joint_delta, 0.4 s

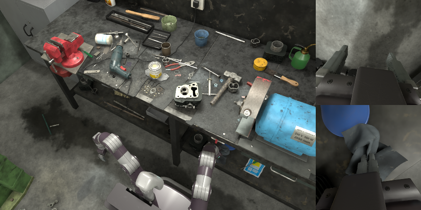R joints -17 40 12 95 126 -23 -85, 555 -112 19, 39 -21 -89, -49 -87 -1, 6. L joints 80 24 6 109 0 40 22, 128 561 86, 0 0 -100, 98 21 0, 94. Torso joints 33. Camera -277 -301 1763, 45 37 -81, 54 -84 -8

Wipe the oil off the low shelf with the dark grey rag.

R529502505501493493515497 L500500500500499501501500
